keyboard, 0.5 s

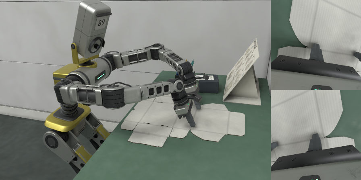R 236 643 1108, 40 91 -1, -34 14 -93, 0. L 298 643 1281, 31 92 -25, -34 -14 -93, 0. Base. Camera 661, -1 39 92, 100 4 0

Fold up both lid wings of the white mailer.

R> d4 s35 L> d4 f1 s35
